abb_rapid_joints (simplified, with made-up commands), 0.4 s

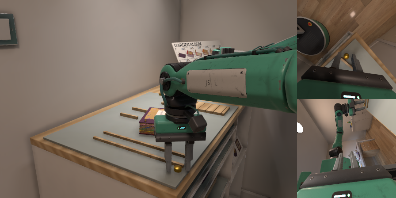R joints 62 35 -78 112 -26 52 5, 375 60 205, -58 81 0, 0 0 -100, 22. L joints 109 104 -124 126 77 -80 -24, 336 508 24, -1 0 -100, 75 66 0, 34. Torso joints 639. Base. Camera 94 936 335, 59 -76 -29, -79 -61 0
T_ROB_R: MoveAbsJ [62.5,34.5,-77.8,111.9,-25.9,51.8,5.4], v10, fine, tool0;
T_ROB_R: g_MoveTo 21.7;
T_ROB_L: MoveAbsJ [108.8,104.1,-124.1,126.4,76.8,-80.3,-23.7], v10, fine, tool0;
T_ROB_L: g_MoveTo 34.0;
Set_torso [638.7];
Set_base [0.0,0.0,0.0];

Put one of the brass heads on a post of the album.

T_ROB_L: MoveAbsJ [108.5,103.9,-124.4,126.4,76.7,-79.8,-23.5], v10, fine, tool0;
T_ROB_L: g_MoveTo 12.0;
Set_base [0.1,-0.2,0.0];
